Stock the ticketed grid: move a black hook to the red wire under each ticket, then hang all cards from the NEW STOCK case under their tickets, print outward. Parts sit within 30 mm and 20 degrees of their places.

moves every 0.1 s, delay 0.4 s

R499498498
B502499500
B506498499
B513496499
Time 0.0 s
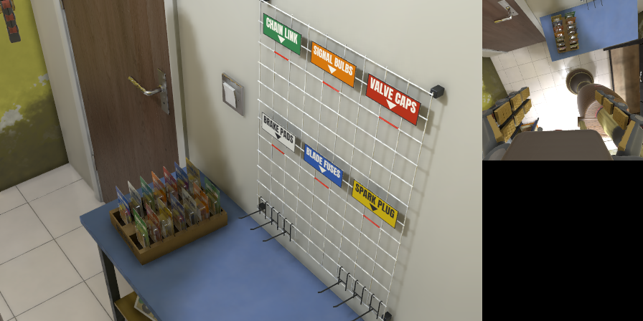C540 R379652538500600500542500409132e339585440

B520494498
B525492497
B530490497
B534489497
B538488496
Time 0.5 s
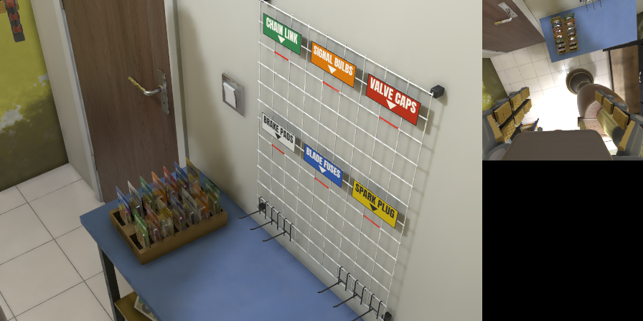C540 R384652538500600500542499409132e344585441

B540487496
B541487496
B541487496
B541487496
B539488496
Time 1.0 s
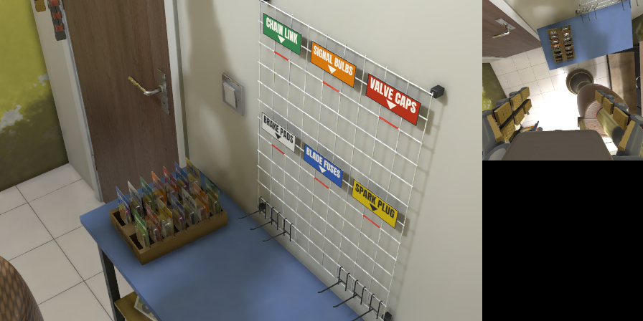C540 R406652540500600499540500409132e364585444

B536489496
B531490497
B527491498
B521493498
B515495498
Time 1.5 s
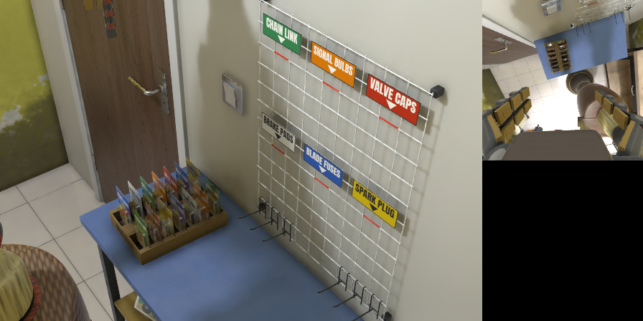C540 R429652542500600499539500408132e383585445

B509497499
hold
hold
hold
R501499498
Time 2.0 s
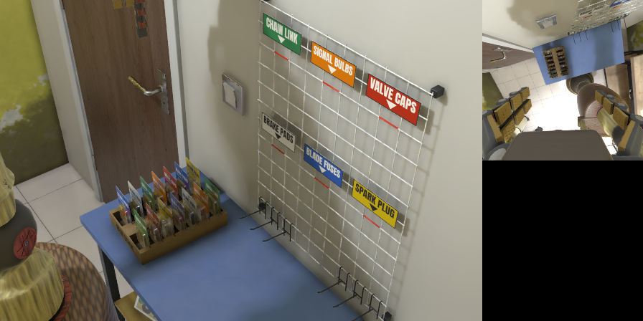C540 R442652542500600499538500408132e397585446

hold
hold
hold
hold
hold
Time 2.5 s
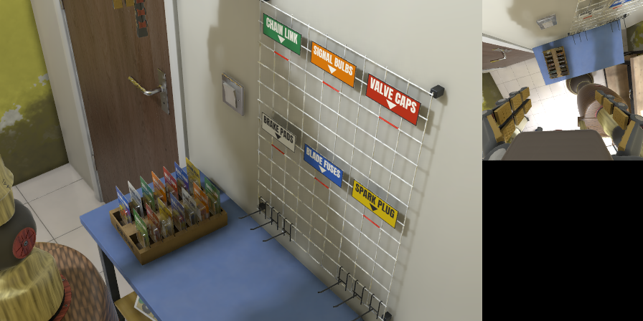C540 R442652542500600499538499408132e398585446

R499499498
R500502498e502504504
R500506498e502508504
R499511498e502513504
R499514498e502517504
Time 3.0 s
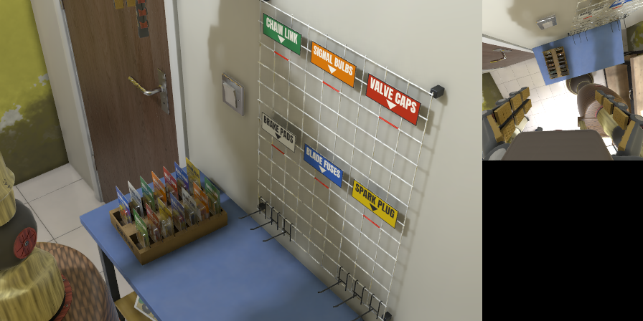C540 R442652542500600499538500408132e398585447

R499518498e502520504
R499521498e502521504
R499523498e502521504
R499522498e502521503
R499520498e502521503
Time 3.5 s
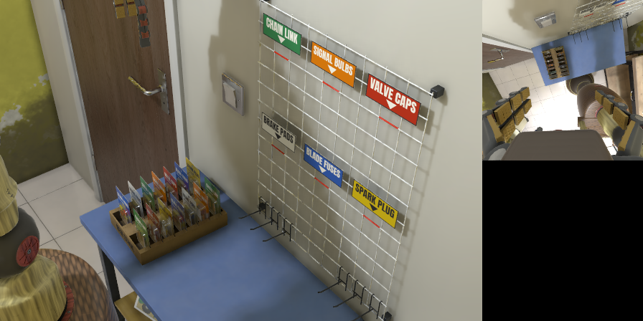C540 R442660542500600499538499408132e398592447

R499518498e502521504
R500518498e502521504
R500517498e502521504
R499519498e502521504
R499518499e502521504
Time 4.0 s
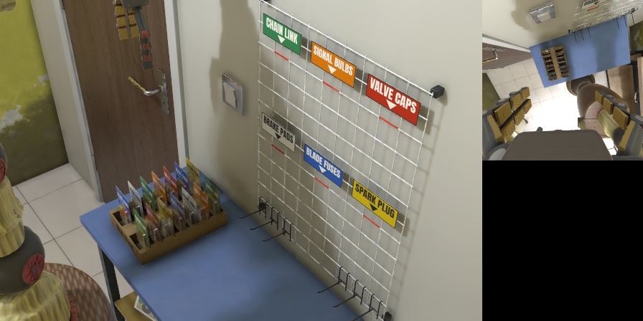C540 R442673542500600499538499408132e398603447

R499519499e502521504
R499518498e501521503
R499520498e501521503
R499519498e502521503
R499519498e502521504
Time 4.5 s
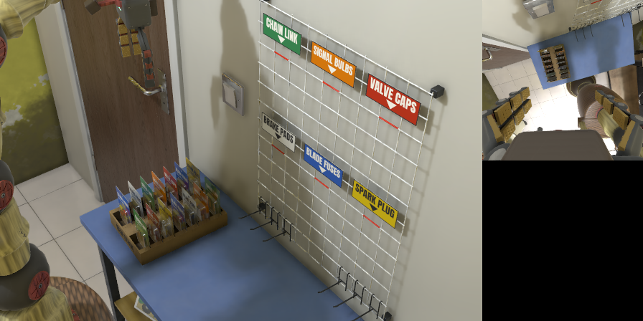C540 R442684542500600499538500408132e398614447

R500518498e502521503
R500519498e502521503
R499518498e502521503
R499518498e501521503
R499517499e502521503
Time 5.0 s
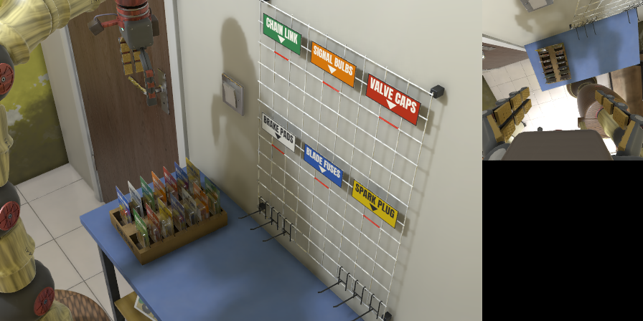C540 R442694542500600499538499408132e398623447

R499519499e502521504
R499520498e502521503
R500519498e501521503
R500518498e501521503
R499518498e501521503
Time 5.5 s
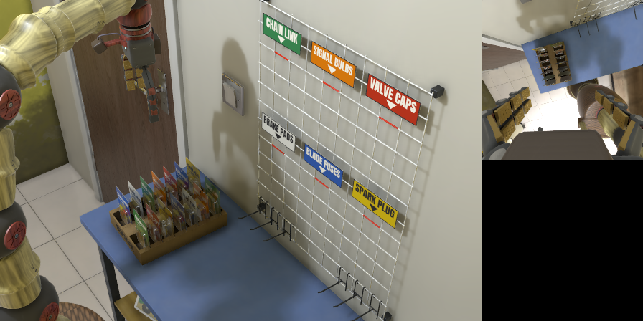C540 R442706542500600499538500408132e398637447

R499518498e501521503
R499516499e502521504
R500512499e502520504
R499507498e501513503
R499502498e501505503
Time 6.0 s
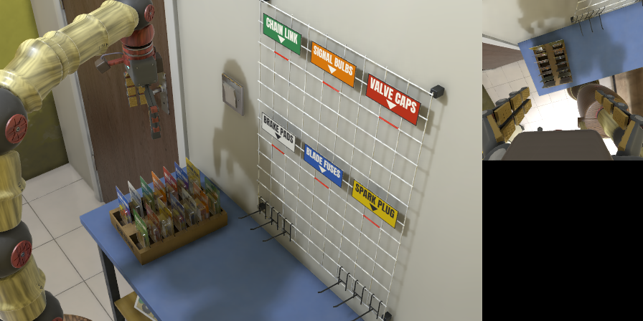C540 R442716542500600499538500408132e398646447

hold
hold
hold
hold
R504501496500500500460
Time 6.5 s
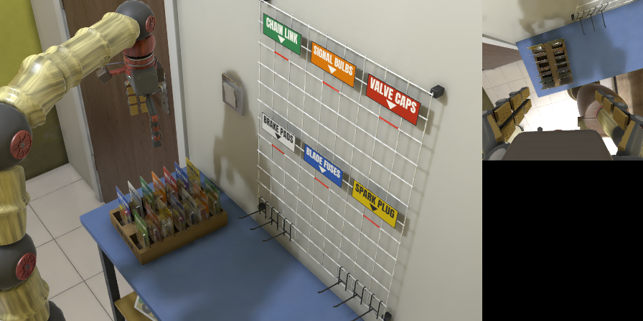C540 R442721542500600500538500408132e398654447

R509503492501500499460
R517507485501499498460
R525510479502498497500
R533513475502498496500
R537515472502498495460
R539517470503497494460
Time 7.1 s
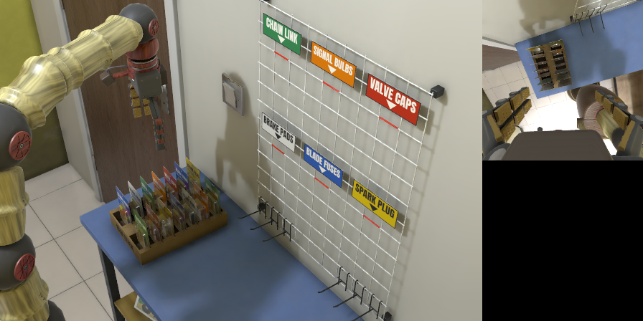C540 R445722540501600500539500408132e398654446

R539516469504497493460
R538516468503497493460
R538516468503497493460
R539516469503497493460
R538516468503497493460
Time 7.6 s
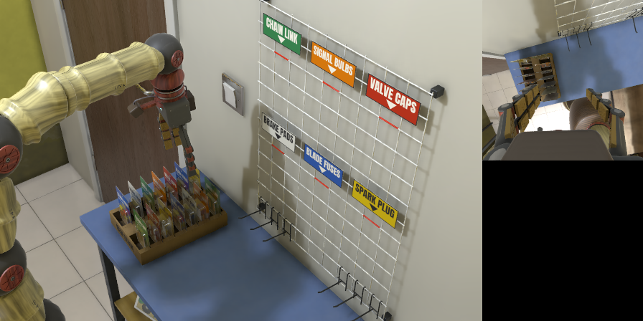C540 R466732525509599506544502410093e395654438

R538515467502497494465
R537515466502498495500
R537516466502499495500
R537516466501499495500
R537515466501498495500
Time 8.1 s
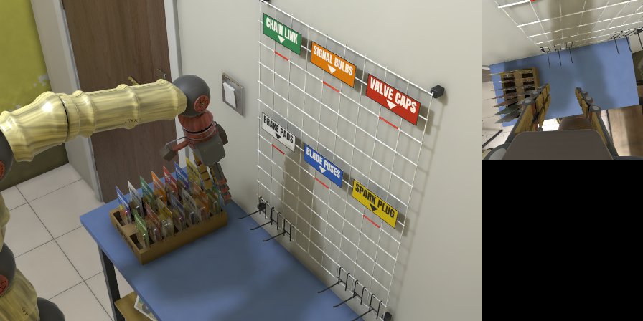C540 R487741508518597513549502413048e393654435

R537515466502498495500
R537515465503498494500
R536515464503497494500
R535514464502497494500
R536514464502497493500
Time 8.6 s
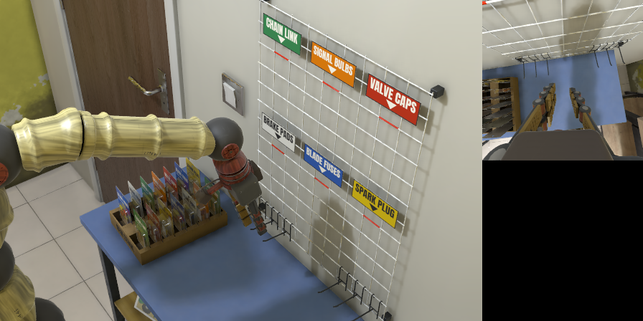C540 R508751490525595518552502415031e398655437

R536514464503497493500
R535514463503498494500
R534514463502498495500
R534513464502498495500
R530512468502499495500
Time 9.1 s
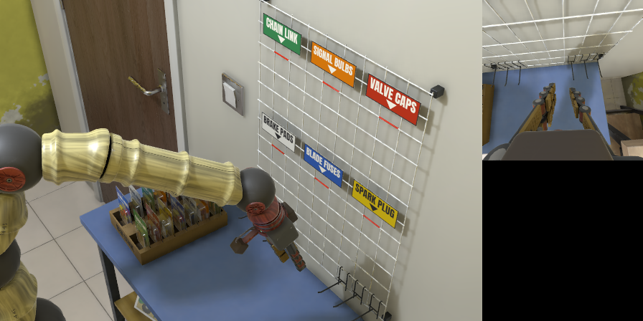C540 R525759473532591524557502418031e406657437

R525511473501499496500
R517506481
R509503488
R503500495500500499500
hold
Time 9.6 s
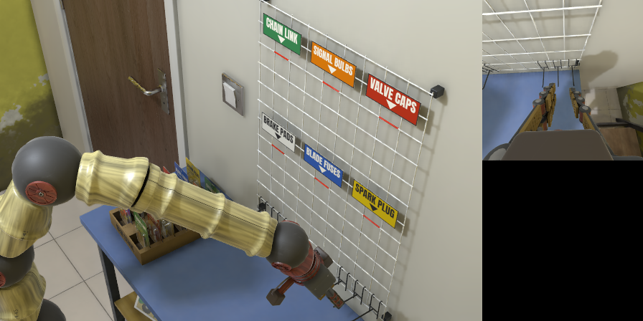C540 R545767453539587530560501420031e422661433

hold
R499499501
hold
R499498501
hold
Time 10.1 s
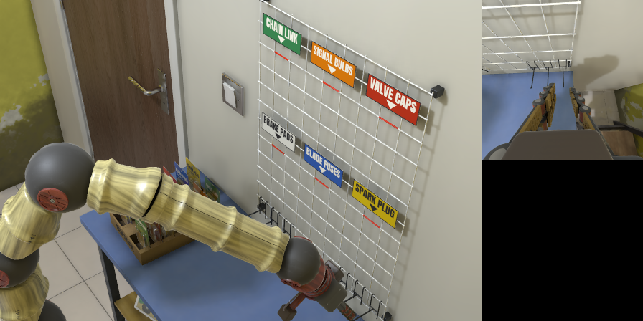C540 R547768450540587531561501420031e425662432

hold
hold
R501502502
R504507504
R510515507
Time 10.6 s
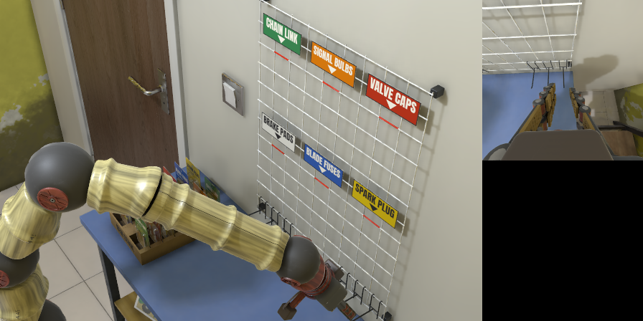C540 R547768450540587531561500420031e425662433

R515521510
R518526513
R518526514
R516523512
R512518509
R508512507
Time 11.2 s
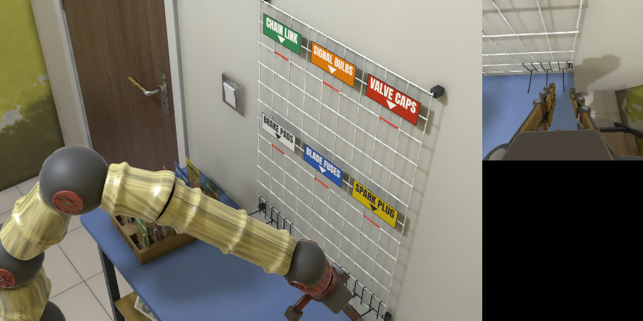C540 R553776454539587530561500420031e435666434

R505508505
hold
hold
R499498500
hold
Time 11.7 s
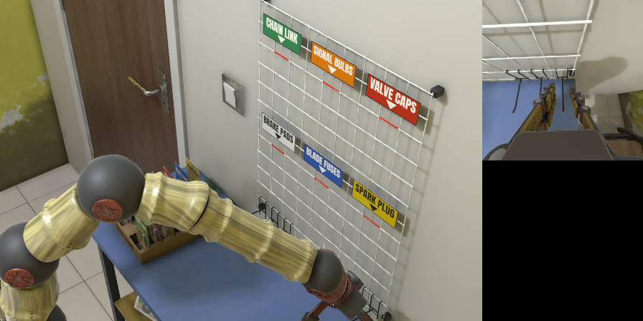C540 R560788459539587530561500421031e444672436

hold
hold
hold
R498498499
hold
hold
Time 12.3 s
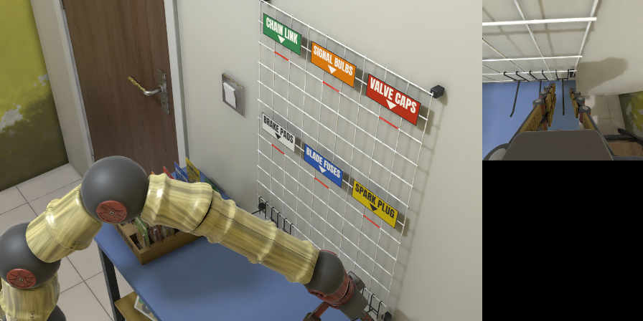C540 R561788460540587531561500420031e444672436

hold
R499498500500500500469
hold
hold
hold
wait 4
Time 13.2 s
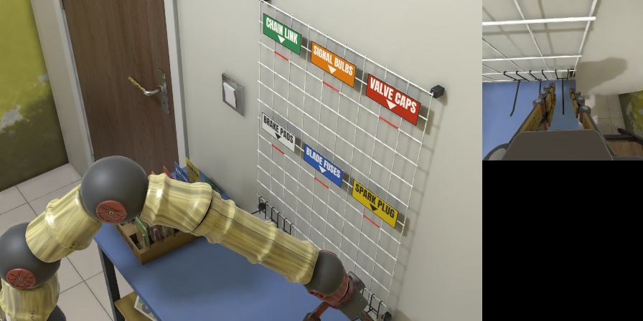C540 R561788459540587531561500420028e444672436

hold
hold
hold
hold
R499496500
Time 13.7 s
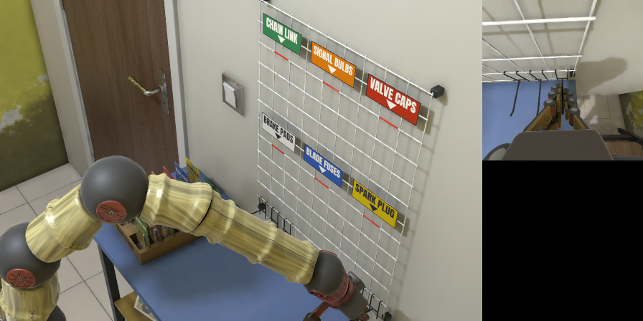C540 R561788459540587531561500420002e444672436

R499491500
R499487500
R499486500
R497489498
R493493495
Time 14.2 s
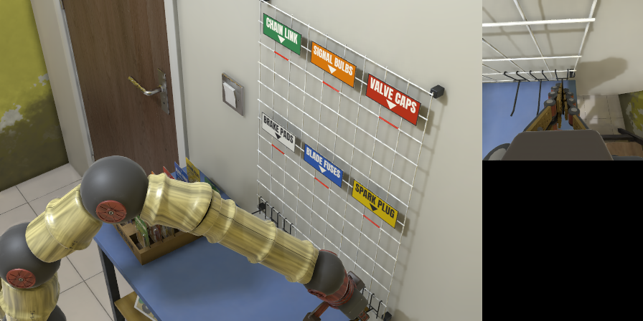C540 R561787459540587531561500420001e443671435

R487493491
R482489487
R482479488
R488468493
R493458498
